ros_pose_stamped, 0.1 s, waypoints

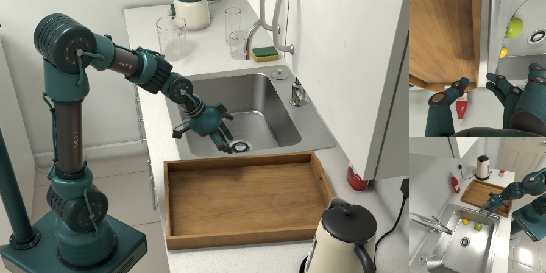R 421 -219 102, 36 -43 -83, 77 64 0, 34, tips 0 -27 144, 35 95 135, 12 25 147, -12 25 147, -35 95 135. Camera -625 -867 1078, 65 45 -61, 56 -83 -2
pose: {position: {x: 0.4211, y: -0.2190, z: 0.1017}, orientation: {x: 0.404, y: 0.867, z: -0.125, w: 0.266}}
gripper: {position: 0.0335}
thumb: {thumb_x: 0.0000, thumb_y: -0.0270, thumb_z: 0.1439}
index: {index_x: 0.0345, index_y: 0.0953, index_z: 0.1350}
middle: {middle_x: 0.0115, middle_y: 0.0248, middle_z: 0.1467}
ring: {ring_x: -0.0115, ring_y: 0.0248, ring_z: 0.1470}
little: {little_x: -0.0345, little_y: 0.0951, little_z: 0.1351}

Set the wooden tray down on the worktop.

pose: {position: {x: 0.3973, y: -0.1907, z: 0.1566}, orientation: {x: 0.405, y: 0.867, z: -0.126, w: 0.264}}
gripper: {position: 0.0509}
thumb: {thumb_x: 0.0000, thumb_y: -0.0355, thumb_z: 0.1442}
index: {index_x: 0.0345, index_y: 0.1023, index_z: 0.1301}
middle: {middle_x: 0.0115, middle_y: 0.0329, middle_z: 0.1466}
ring: {ring_x: -0.0115, ring_y: 0.0330, ring_z: 0.1469}
little: {little_x: -0.0345, little_y: 0.1021, little_z: 0.1301}
